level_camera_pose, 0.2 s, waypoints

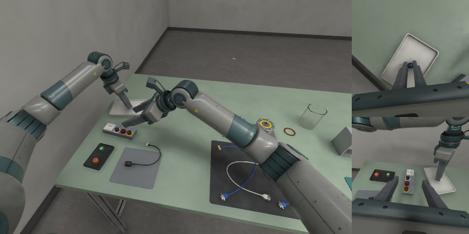R -173 452 480, -77 59 24, 29 -1 96, 75. L -241 545 665, 20 97 17, 65 0 -76, 17. Camera 1392, 0 69 73, 100 0 0
R457613370423559524529499596075 L440636416520597517565500424017

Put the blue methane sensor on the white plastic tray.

L440637416520597517565500424040
